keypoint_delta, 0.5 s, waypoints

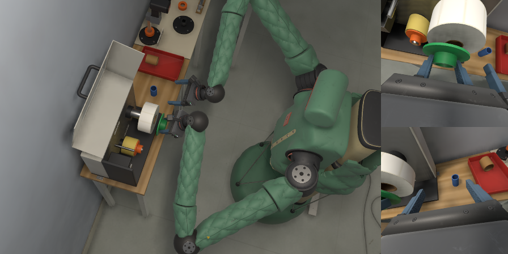R 29 1623 825, -83 50 24, 28 0 96, 100. L -11 1615 656, -64 74 20, 29 -1 96, 51. Base. Camera 1768, 6 93 37, 100 -6 0

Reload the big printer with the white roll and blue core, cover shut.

R489484529526538491526539491 L462502529496499491502499509 B500499500
